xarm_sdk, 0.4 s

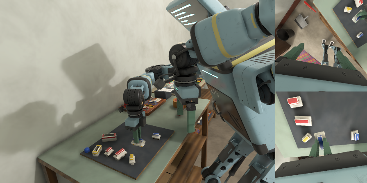R 513 72 89, 0 0 -100, -46 -89 0, 14. L 345 260 267, 0 0 -100, 0 -100 0, 110. Base. Camera 488 774 539, 1 -95 -30, -100 2 -9
right.set_servo_cartesian([513.1, 72.5, 88.8, -179.8, 0.2, -27.4])
right.set_gripper_position(107)
left.set_servo_cartesian([345.2, 259.9, 267.4, 179.9, -0.2, 0.1])
left.set_gripper_position(850)
base.move(0.0, 0.0, 0.0)

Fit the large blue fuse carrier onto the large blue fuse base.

right.set_servo_cartesian([507.2, -16.7, 123.9, -179.9, 0.3, -28.1])
right.set_gripper_position(0)
left.set_servo_cartesian([345.2, 259.4, 267.4, 179.9, -0.2, 0.1])
base.move(-0.2, -0.1, 0.0)
